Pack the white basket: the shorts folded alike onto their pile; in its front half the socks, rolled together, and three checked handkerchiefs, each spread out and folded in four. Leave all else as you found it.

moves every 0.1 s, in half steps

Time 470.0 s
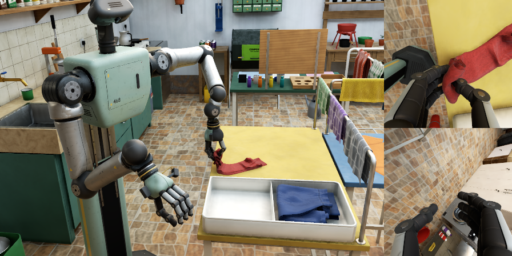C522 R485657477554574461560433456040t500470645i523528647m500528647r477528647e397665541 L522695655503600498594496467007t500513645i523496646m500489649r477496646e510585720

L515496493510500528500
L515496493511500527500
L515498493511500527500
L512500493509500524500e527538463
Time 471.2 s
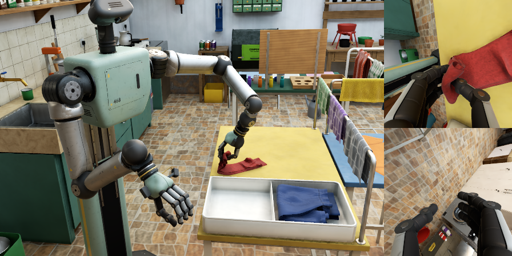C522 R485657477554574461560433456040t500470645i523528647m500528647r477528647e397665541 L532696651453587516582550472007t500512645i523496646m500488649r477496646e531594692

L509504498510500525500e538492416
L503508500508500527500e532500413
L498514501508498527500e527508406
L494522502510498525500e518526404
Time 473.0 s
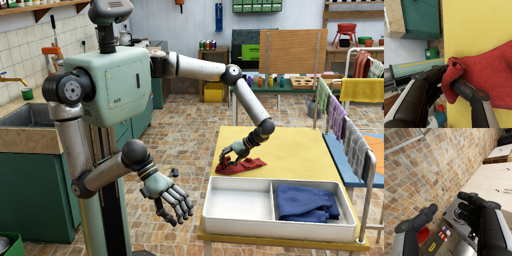C522 R485657477554574461560433456040t500470645i523528647m500528647r477528647e397665541 L531702651429567522564574480006t500512645i523496646m500488649r477496646e539598661

L494502502495500481500e498472555
L496502501491500476500
L494500499491500476500
L494500499492500478500
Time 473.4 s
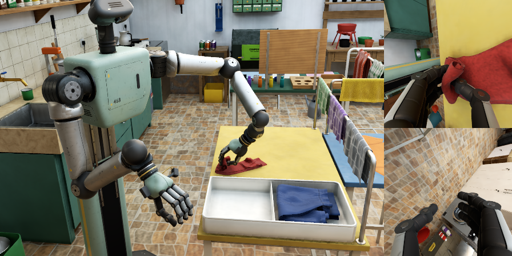C522 R485657478554574461560433456040t500470645i523528647m500528647r477528647e397665541 L531703652439577519573564477006t500512645i523496646m500488649r477496646e538592675

L497500500492500478500
L497502500494500477500
L494502499493500475500
L494500499491500476500
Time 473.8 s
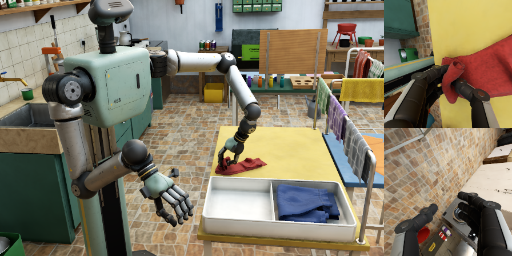C522 R485657477554575461560433456040t500470645i523528647m500528647r477528647e397665541 L531704651456589515584547473007t500512645i523496646m500488649r477496646e534589687

L496500501491500476500
L496502501493500475500
L497502500493500475500
L497502500491500476500
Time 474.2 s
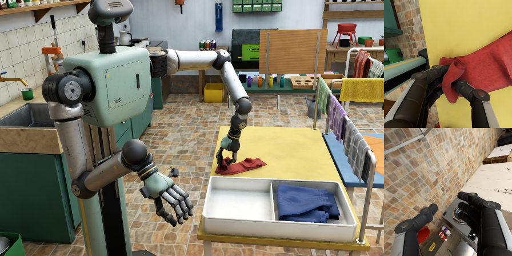C522 R485657477554574461560433456040t500470645i523528647m500528647r477528647e397665541 L531704651473596509591529471006t500513645i523496646m500489649r477496646e529587697

L497502500490500475500
L496502501492500473500
L496502501493498475500
hold
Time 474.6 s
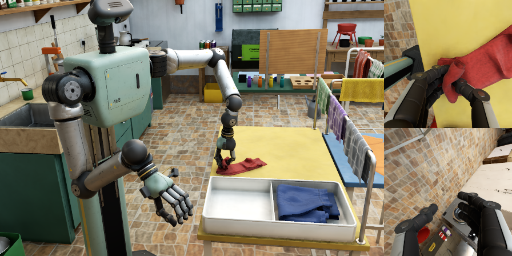C522 R485657477554574461560433456040t500470645i523528647m500528647r477528647e397665541 L531705651491600503595509470006t500513645i523496646m500489648r477497646e523587706

L497502500499500496500
hold
hold
hold
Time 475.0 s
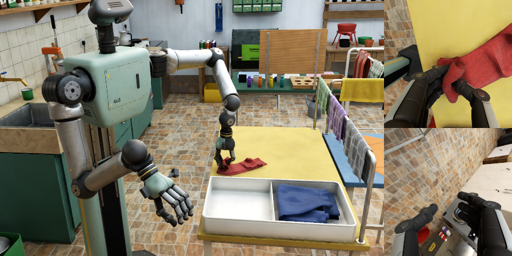C522 R485657477554574461560433456040t500470645i523528647m500528647r477528647e397665541 L531705651493600502595507470006t500513645i523496646m500489648r477497646e523587706

hold
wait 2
L500500500500500497500i500502499
L502500499499500493500t500496497i500496500m500503497r500496500
L502502499498500491500t500509499i500483501m500491498r500483501
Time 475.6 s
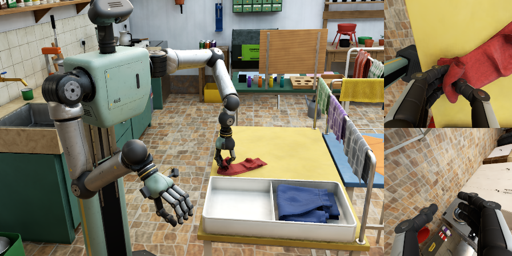C522 R485657477554574461560433456040t500470645i523528647m500528647r477528647e397665541 L532705651496600501595504470007t500513645i523496646m500489648r477496646e522587707

L501502502497500493500t500517500i500477501m500483499r500481501
L501500502497500493500t500519500i500478501m500482499r500478501
L500500500498500491500t500514500i500481500m500485500r500479500
L499500498498500491500t500507500i500492500m500494500r500482500
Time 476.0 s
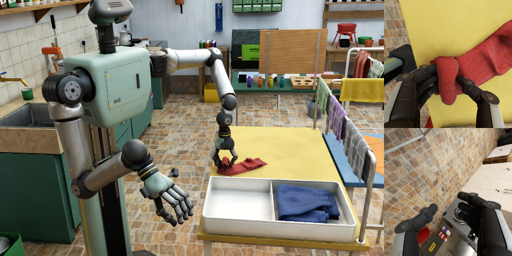C522 R485657477554574461560433456040t500470645i523528647m500528647r477528647e397665541 L533705651501600499595499470036t500527645i523475647m500473647r477477646e520587709

L502498499498500491500t500502500i500498500r500492500
L502496499498500491500m500501500r500501500
L502496499497500493500r500505500
L502496499497500493500
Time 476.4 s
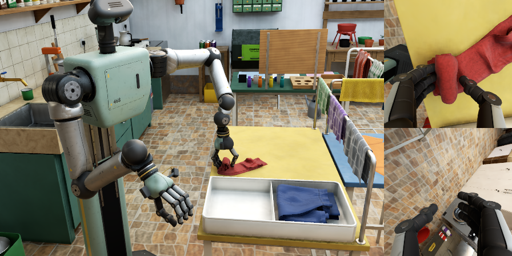C522 R485657477554574461560433456040t500470645i523528647m500528647r477528647e397665541 L534705651508600497595491470044t500531645i523470647m500470647r477468646e519587711

L502496499498500491500
L502496499497500490500
L500496500497500490500
L500496500497500490500
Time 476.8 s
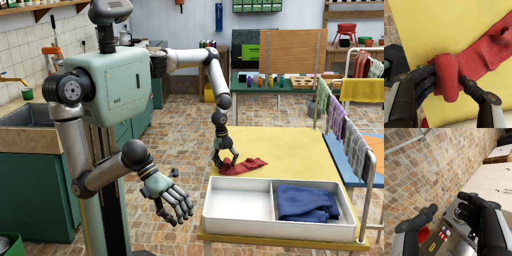C522 R485657477554574461560433456040t500470645i523528647m500528647r477528647e397665541 L534704650514599495594485470044t500531645i523470647m500470647r477470646e517587713

L500496500497500490500
L497496500497500490500
L496496498498500491500
L497498500498500494500
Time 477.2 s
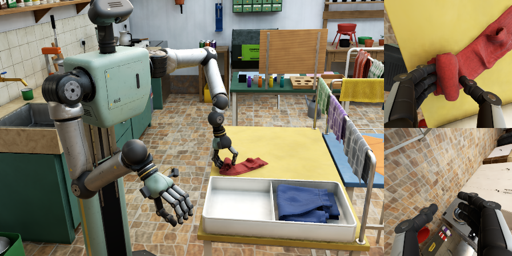C522 R485657477554574461560433456040t500470645i523528647m500528647r477528647e397665541 L535704650522597493593477471044t500531645i523470647m500470647r477470646e514587716

hold
hold
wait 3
L496498498
L496500498
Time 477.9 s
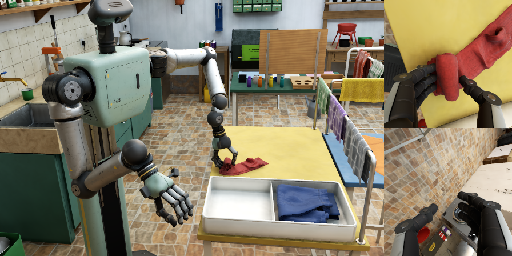C522 R485657477554574461560433456040t500470645i523528647m500528647r477528647e397665541 L535704650523597493593476471044t500531645i523470647m500470647r477470646e514587716

L497500500
hold
hold
L496498501500502500500
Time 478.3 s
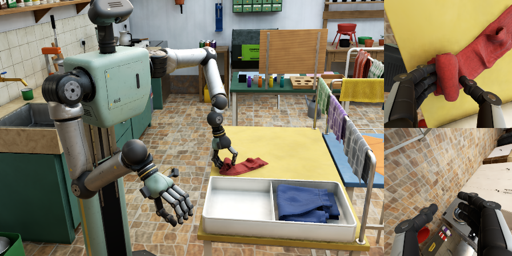C522 R485657477554574461560433456040t500470645i523528647m500528647r477528647e397665541 L535704650523597493592476470044t500531645i523470647m500470647r477470646e514587716

L490500503500504500500
L484502505500504500500
L485500507500504500500
L485500507500504500500
